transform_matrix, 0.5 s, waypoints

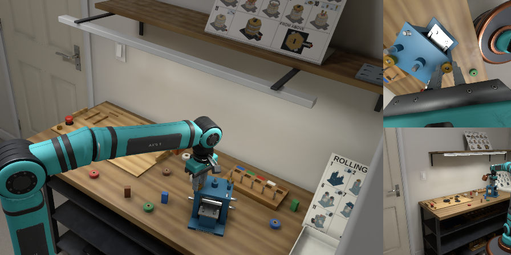R 561 -190 165, 0 0 -100, -99 12 0, 24. Base. Camera -253 -735 1014, 68 50 -53, 64 -77 9
matrix: -0.124 -0.992 0.000 0.561 -0.992 0.124 -0.003 -0.190 0.003 0.000 -1.000 0.165; gripper: 0.024
base: 0.000 0.000 0.000

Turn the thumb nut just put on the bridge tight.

matrix: -0.981 -0.194 -0.003 0.561 -0.194 0.981 0.000 -0.190 0.003 0.000 -1.000 0.165; gripper: 0.016
